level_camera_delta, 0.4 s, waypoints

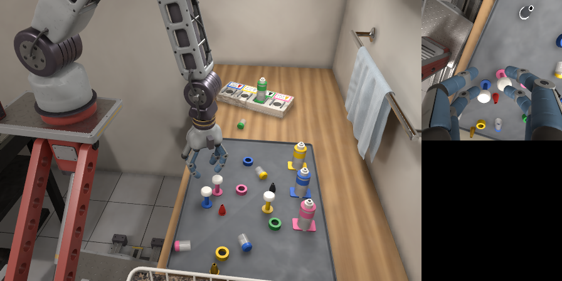R -25 642 725, 0 100 0, 93 0 38, 41, tips 19 -29 146, 18 29 147, -18 28 146, -18 -29 147. Base. Camera 739, -1 60 80, 100 1 0

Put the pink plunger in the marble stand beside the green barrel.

R522503496500428499499i500500500m500499500r500500500 B500500500
